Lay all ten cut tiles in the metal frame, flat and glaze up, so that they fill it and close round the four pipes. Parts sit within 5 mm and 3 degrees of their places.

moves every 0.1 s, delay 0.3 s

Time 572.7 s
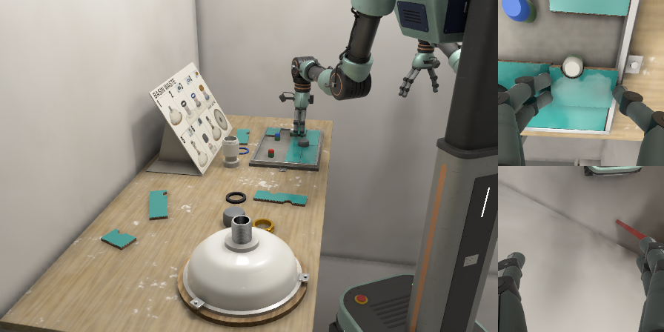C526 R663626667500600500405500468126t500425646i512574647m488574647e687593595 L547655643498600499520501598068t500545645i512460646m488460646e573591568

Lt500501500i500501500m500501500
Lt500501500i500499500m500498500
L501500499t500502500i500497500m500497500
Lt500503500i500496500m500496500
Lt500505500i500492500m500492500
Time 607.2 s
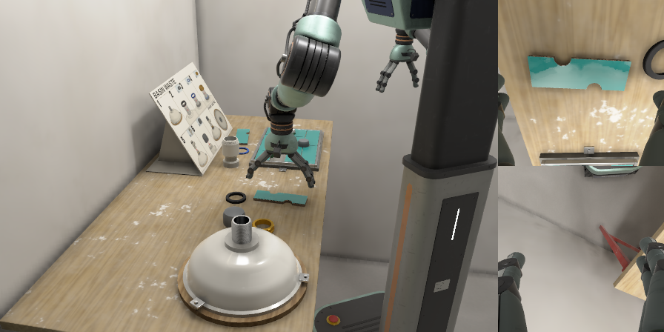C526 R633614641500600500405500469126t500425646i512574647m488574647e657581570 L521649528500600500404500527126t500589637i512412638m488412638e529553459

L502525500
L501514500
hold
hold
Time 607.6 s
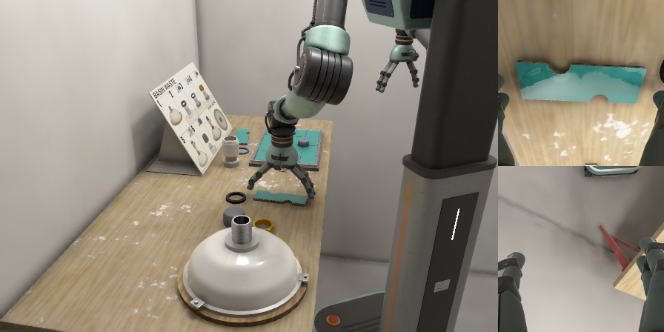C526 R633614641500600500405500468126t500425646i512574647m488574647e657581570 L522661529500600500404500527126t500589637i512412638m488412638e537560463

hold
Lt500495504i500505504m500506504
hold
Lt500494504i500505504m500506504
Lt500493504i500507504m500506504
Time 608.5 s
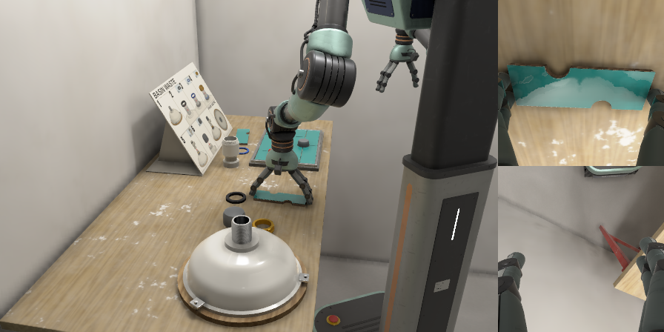C526 R633614641500600500405500468126t500425646i512574647m488574647e657581570 L522662529500600500404500527126t500583641i512417642m488417642e537560464

Lt500486506i500510504m500510504
Lt500485506i500511504m500511504
L500493499500498500500t500484506i500512505m500512505
L500478500500495500500i500513505m500513505
L501465508501489500500
L505458520501480500500
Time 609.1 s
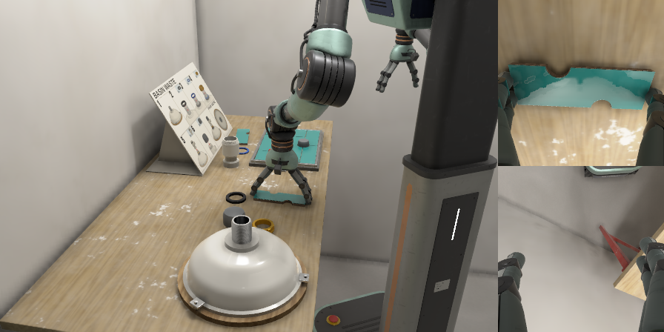C526 R633614641500600500405500468126t500425646i512574647m488574647e657581570 L522662529500600500404500527126t500581642i512419643m488420643e537560464

L509466534500474500500
L511480546500471500500
L512493553500470500500
L513498555500470500500
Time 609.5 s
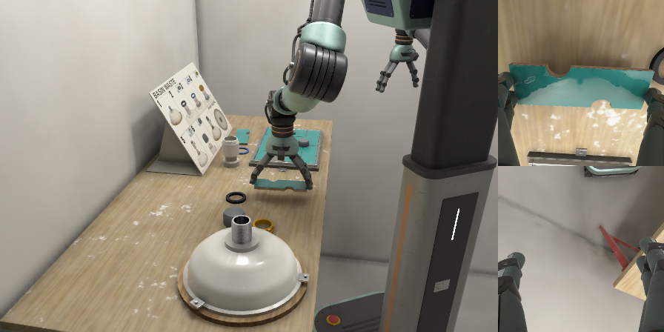C526 R633614641500600500405500468126t500425646i512574647m488574647e657581570 L522650532500600501401500511126t500581642i512420643m488420643e532557461

L513499553499473499500
L513499550500477499500
L509499538500485500500
L505499518500493500500
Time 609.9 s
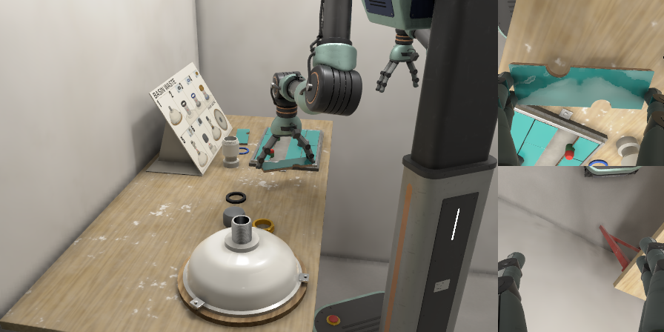C526 R633614641500600500405500468126t500425646i512574647m488574647e657581570 L527645553500600500405500469126t500581642i512420643m488420643e545571477

L501499503
L500499498501500500500
hold
hold
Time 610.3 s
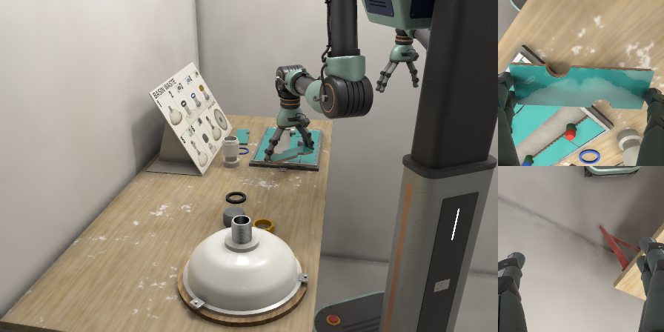C526 R633614641500600500405500468126t500425646i512574647m488574647e657581570 L530645569501600500415500448126t500581642i512420643m488420643e554578493

B503497500
B512490500
B525481500
B537472500
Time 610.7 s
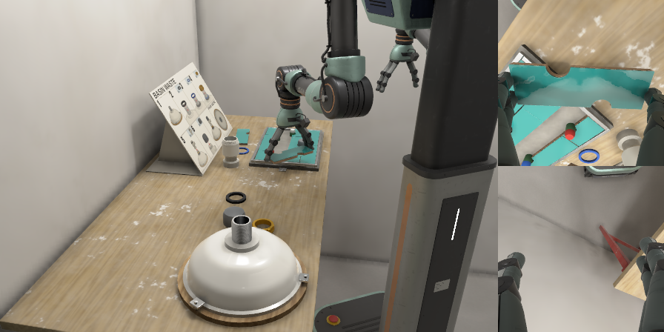C526 R633614641500600500405500469126t500425646i512574647m488574647e657581570 L530645568501600500415501448126t500581642i512420643m488420643e554578493

B545466501
B547465501
B545467501
B536474500
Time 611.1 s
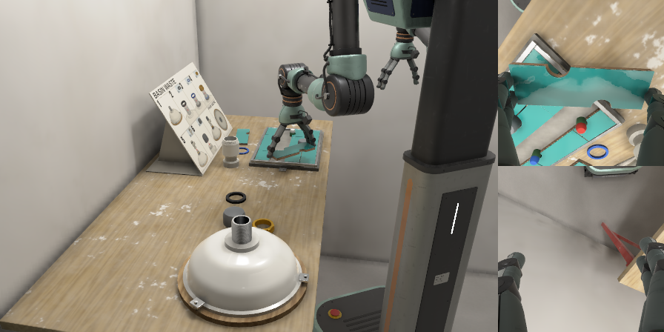C526 R636613649500600501405500468126t500425646i512574647m488574647e661581580 L533645577501600501415501448126t500581642i512420643m488420643e558578503

B525481500
B511492500
hold
Li500511504
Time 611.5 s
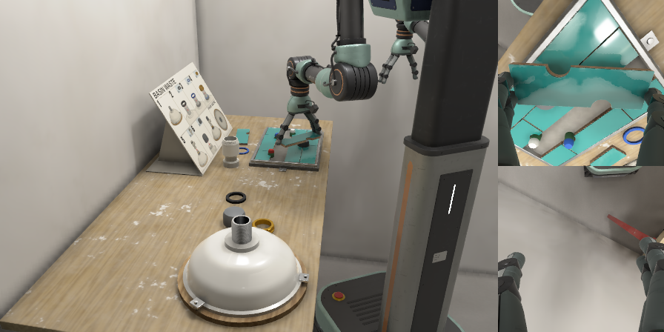C526 R645614676500600499405500468126t500425646i512574647m488574647e669581604 L542645603500600500415500448126t500581642i512420643m488420643e566578527

hold
hold
hold
hold
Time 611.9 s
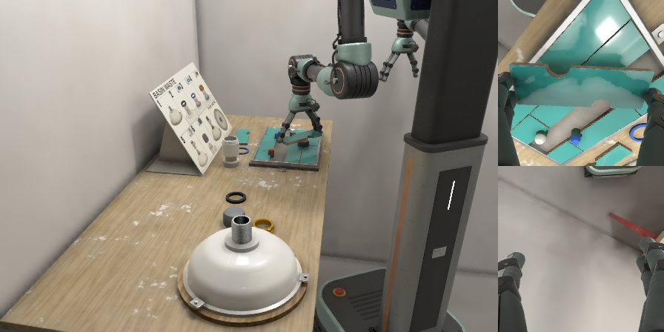C526 R644613675500600500405500468126t500425646i512574647m488574647e668581604 L542645602501600501415501448126t500581642i512420643m488420643e566578527

hold
hold
hold
hold
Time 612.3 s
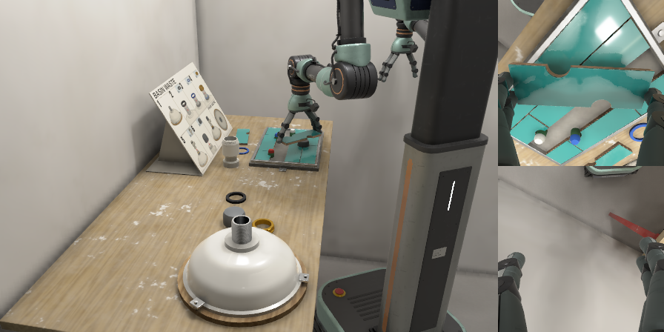C526 R645614677500600500405500468126t500425646i512574647m488574647e668581605 L542645604501600500415501448126t500581642i512420643m488420643e566578528

L496499516500490500500
L491499532501480499500
L487498543502472499500
L486499545501468499500
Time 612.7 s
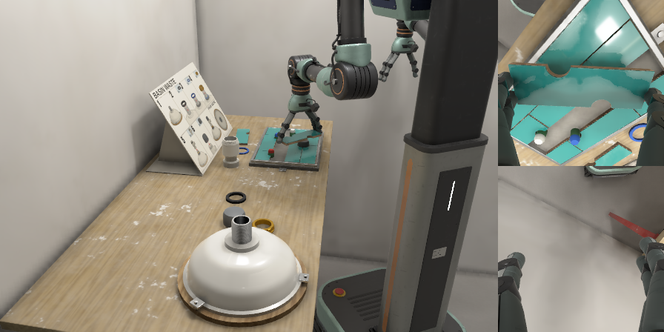C526 R645614676500600500405500468126t500425646i512574647m488574647e668581605 L542645603501600500415501447126t500581642i512420643m488420643e565579530

L486499545501466499500
L487501544502466498500
L489508538502472498500
L491513531501478499500
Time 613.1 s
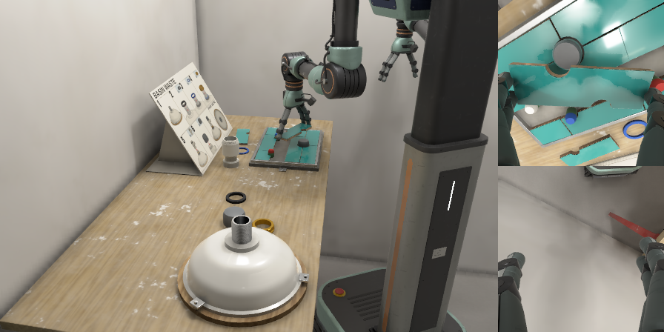C526 R644614676500600500405500468126t500425646i512574647m488574647e668581605 L536645621502600502444502417126t500581642i512420643m488420643e560582547

L495510518501488500500
L498503506501496500500
hold
hold
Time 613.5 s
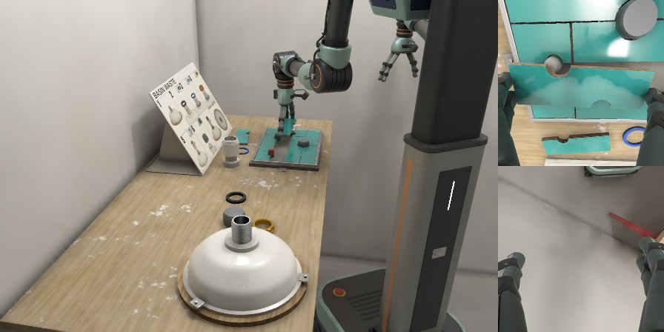C526 R645614676500600500405500468126t500425646i512574647m488574647e669581605 L532649637502600504478504402126t500581642i512420643m488420643e556582560

L501499499500500500500
hold
L501501500
L501504500
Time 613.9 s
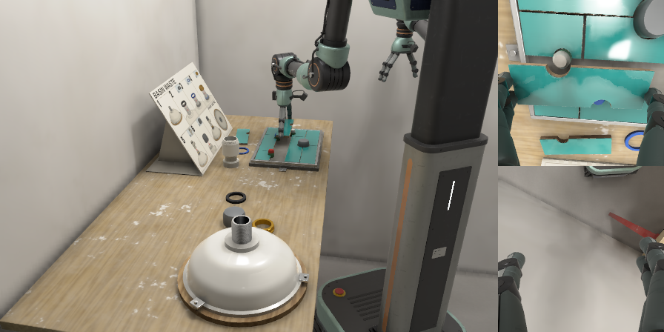C526 R645614676500600500405500468126t500425646i512574647m488574647e669581605 L532650637502600505479505402126t500581642i512420643m488420643e556582559

L500508500
L500511500
L500510499
L501508499
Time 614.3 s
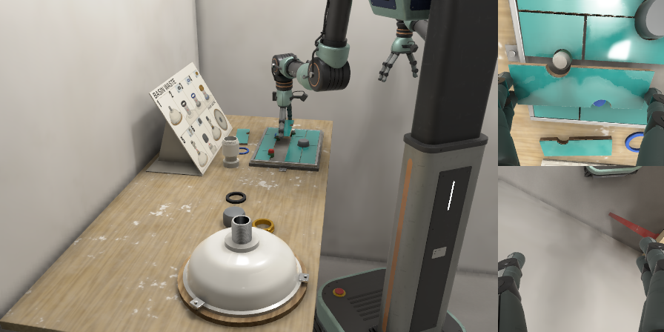C526 R645614676500600500405500468126t500425646i512574647m488574647e669581605 L532651637502600504480505402126t500581642i512420643m488420643e556582560

L501507499
L500506500
L500504499
L500501499
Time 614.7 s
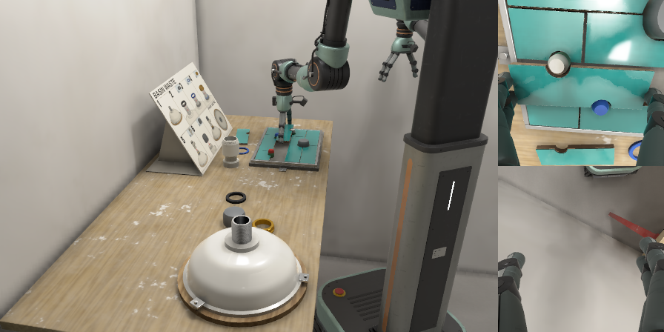C526 R645614676500600500405500468126t500425646i512574647m488574647e669581605 L532656637503600504480505402126t500581642i512420643m488420643e556582561

hold
hold
hold
L500500499t500488505i500508504m500509504
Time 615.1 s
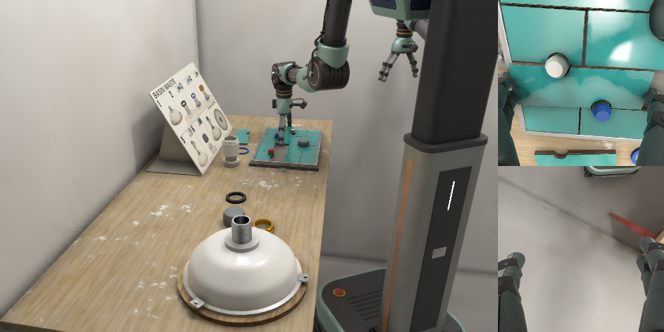C526 R645614676500600500405500468126t500425646i512574647m488574647e669581605 L532657637502600505480505402126t500581642i512420643m488420643e556582561

Lt500496502i500503501m500503501
Lt500501500i500499500m500499500
Lt500502499i500498499m500498499
Lt500503498i500497498m500497498
Lt500504497i500496497m500496497
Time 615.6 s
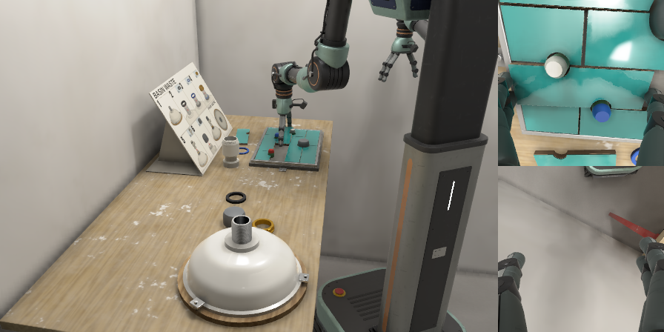C526 R645614676500600500405500468126t500425646i512574647m488574647e669581605 L532658637502600505480505402126t500581642i512419643m488419643e556582561

Lt500506495i500494495m500493494
Lm500495496
Lt500503498i500497498m500497498
hold
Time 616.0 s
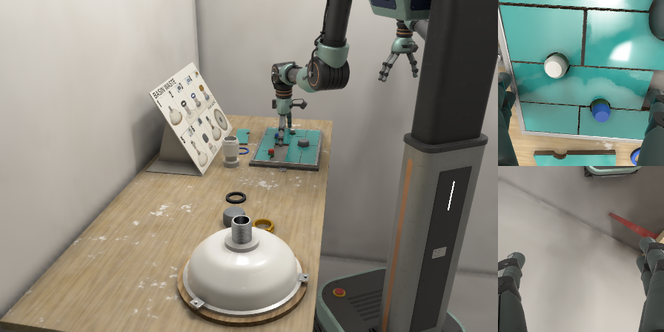C526 R645614676500600500405500468126t500425646i512574647m488574647e669581605 L532658637502600505480505402126t500584640i512416641m488416641e556582561

L500496499
L499483500
L495468501499499500500
L480463504499497501500
